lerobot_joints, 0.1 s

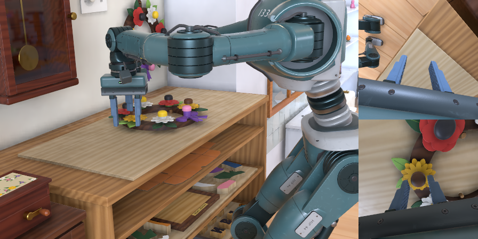R joints 72 37 -72 83 -105 94 -111, 529 -210 83, 0 0 -100, -44 -90 0, 37. L joints 90 42 -90 98 -90 90 -32, 477 181 145, 0 0 -100, 100 2 0, 46. Torso joints 334. Base. Camera 235 1350 492, 9 -96 -28, -100 -8 -4
{"right_j1.pos": 71.6, "right_j2.pos": 37.1, "right_j3.pos": -72.3, "right_j4.pos": 83.1, "right_j5.pos": -105.4, "right_j6.pos": 94.5, "right_j7.pos": -111.0, "right_grip.pos": 34, "left_j1.pos": 90.4, "left_j2.pos": 41.8, "left_j3.pos": -89.8, "left_j4.pos": 98.3, "left_j5.pos": -89.5, "left_j6.pos": 90.3, "left_j7.pos": -32.4, "left_grip.pos": 41, "t1.pos": 334.1, "forward.pos": 0.0, "left.pos": 0.0, "turn_left.pos": 0.0}

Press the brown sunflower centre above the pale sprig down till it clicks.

{"right_j1.pos": 72.1, "right_j2.pos": 37.0, "right_j3.pos": -72.2, "right_j4.pos": 83.0, "right_j5.pos": -105.2, "right_j6.pos": 94.9, "right_j7.pos": -111.0, "right_grip.pos": 34, "left_j1.pos": 90.4, "left_j2.pos": 41.8, "left_j3.pos": -89.8, "left_j4.pos": 98.3, "left_j5.pos": -89.5, "left_j6.pos": 90.3, "left_j7.pos": -32.4, "left_grip.pos": 41, "t1.pos": 334.1, "forward.pos": -0.1, "left.pos": -0.1, "turn_left.pos": 0.0}
